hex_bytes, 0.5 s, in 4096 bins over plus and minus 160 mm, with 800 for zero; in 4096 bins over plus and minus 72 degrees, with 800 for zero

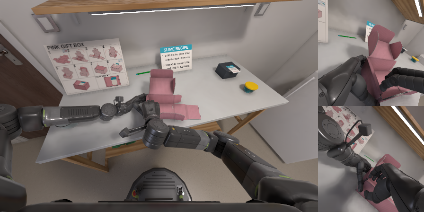R -58 452 308, -8 91 41, -15 -42 90, 40, tips 15 19 124, 21 74 125, 4 75 126, -13 75 122, -27 77 110. L -58 490 380, 87 49 -3, -3 0 -100, 96, tips 15 36 107, 21 -122 113, 4 -114 121, -12 -115 117, -28 -112 97. Base. Head 0 48. Camera 1331, 0 79 61, 100 0 0

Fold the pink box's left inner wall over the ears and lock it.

8017FD7FD800800800BE080080080080080080080080080080080080080080080080F80B8227F28018060007F580F7F3800800800800800800800800800800800800800800800800800
